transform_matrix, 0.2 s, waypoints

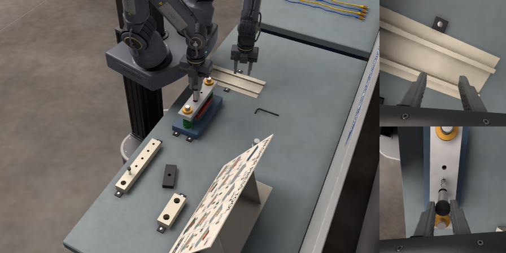R 313 -182 183, -1 0 -100, 95 30 -1, 22. L 339 121 72, -1 0 -100, 89 46 -1, 48. Base. Camera 975 -1068 1165, -42 53 -74, 79 61 0
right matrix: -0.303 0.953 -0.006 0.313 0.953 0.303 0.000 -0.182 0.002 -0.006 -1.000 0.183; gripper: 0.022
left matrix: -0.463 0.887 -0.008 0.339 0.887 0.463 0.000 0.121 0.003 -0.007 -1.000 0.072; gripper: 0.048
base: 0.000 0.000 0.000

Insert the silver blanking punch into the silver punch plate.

right matrix: -0.307 0.952 0.004 0.313 0.952 0.307 -0.001 -0.181 -0.002 0.004 -1.000 0.170; gripper: 0.000
left matrix: -0.462 0.887 -0.001 0.339 0.887 0.462 0.000 0.122 0.000 0.000 -1.000 0.072
